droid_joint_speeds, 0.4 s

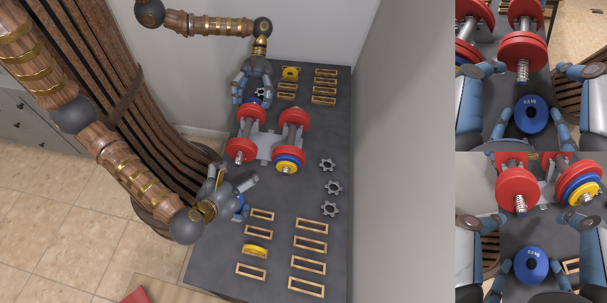R joints 17 -10 10 90 48 -94 28, 444 -215 858, 16 72 -67, 59 -62 -52, 140, tips 0 -80 179, 80 0 179, 1 79 179, -79 -1 179. L joints 4 -10 13 90 48 -96 26, 422 159 858, 0 -74 -67, -71 -47 52, 139, tips 0 80 179, 80 0 179, 1 -79 179, -79 1 179. Torso joints 628. Base. Camera 583 -547 1621, -21 50 -84, 96 26 -9

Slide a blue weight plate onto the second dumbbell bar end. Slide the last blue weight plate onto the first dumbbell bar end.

[0.00, 0.01, 0.01, -0.03, 0.00, 0.00, -0.03, 0.41, 0.000, 0.033, 0.000, -0.035, 0.000, 0.000, -0.001, -0.003, 0.000, 0.004, -0.001, 0.000, 0.01, 0.01, 0.01, -0.04, -0.01, 0.01, -0.04, 0.40, 0.000, -0.008, 0.003, -0.011, 0.000, 0.000, 0.000, 0.008, 0.000, 0.009, -0.001, 0.000, 0.000, 0.000, 0.000, 0.000]
